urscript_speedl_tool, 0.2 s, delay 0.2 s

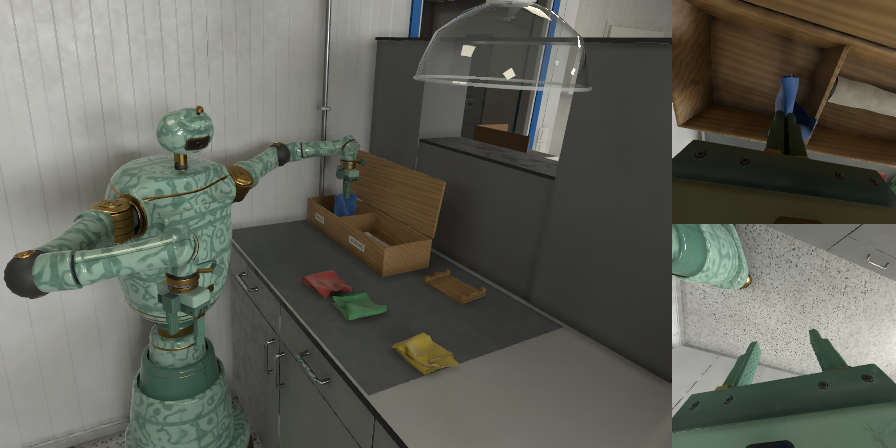R -302 604 896, 0 100 0, 87 1 -50, 68. L 72 572 1922, 0 100 0, 49 0 -87, 3. Base. Camera 1644, 2 34 94, 100 -5 0

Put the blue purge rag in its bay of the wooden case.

speedl(in_tool([0.000, 0.000, 0.000, 0.00, 0.00, 0.00]), a=5) # right
rq_move(97) # right
speedl(in_tool([0.002, -0.042, 0.019, -0.02, 0.03, 0.00]), a=5) # left
rq_move(242) # left
set_base([0.000, 0.000, 0.00])
